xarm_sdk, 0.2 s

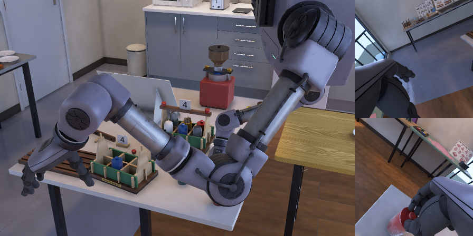R 173 -195 89, 0 1 -100, 36 93 0, 17, tips 16 30 124, 22 63 124, 5 62 125, -12 42 56, -28 40 51. L 573 328 478, -9 -16 -98, -98 16 7, 96, tips 15 12 123, 26 -105 124, 5 -106 125, -16 -106 122, -40 -102 103. Base. Camera 327 1019 966, 0 -90 -44, -100 0 -1
right.set_servo_cartesian([173.0, -195.2, 89.3, 179.7, -0.3, 158.7])
right.set_gripper_position(152)
right.move_thumb(15.9, 30.4, 123.8)
right.move_index(21.9, 62.9, 124.1)
right.move_middle(5.0, 62.3, 125.2)
right.move_ring(-11.7, 42.0, 56.0)
right.move_little(-27.6, 39.6, 51.2)
left.set_servo_cartesian([572.8, 327.9, 477.5, 176.2, -9.7, -98.7])
left.set_gripper_position(850)
left.move_thumb(15.0, 12.0, 123.1)
left.move_index(25.9, -105.5, 124.4)
left.move_middle(5.0, -106.2, 125.3)
left.move_ring(-16.1, -106.3, 121.7)
left.move_little(-39.7, -102.0, 103.2)
base.move(0.0, 0.0, 0.0)

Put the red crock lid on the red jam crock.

right.set_servo_cartesian([172.6, -195.5, 90.7, 179.7, -0.3, 158.7])
right.set_gripper_position(181)
right.move_thumb(15.4, 26.0, 123.8)
right.move_index(21.6, 62.8, 124.1)
right.move_middle(5.0, 64.6, 125.3)
right.move_ring(-11.5, 41.7, 56.2)
right.move_little(-27.3, 39.3, 51.8)
base.move(-0.1, -0.1, 0.0)
